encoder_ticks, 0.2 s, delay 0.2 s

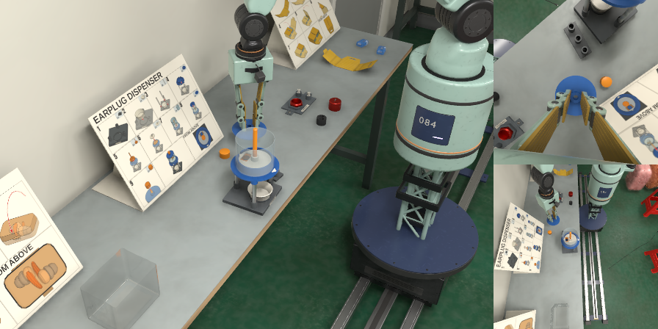R joints 47 41 120 0 19 -92, 478 -487 85, 0 -1 -100, 71 -71 1, 27. Torso joints 144. Base. Camera 1810 303 1141, -67 -40 -62, -52 86 0
2587,2516,3408,2048,2264,996,27,144,0,0,2048

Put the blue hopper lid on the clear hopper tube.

2547,2440,3378,2048,2375,1036,16,144,0,0,2048
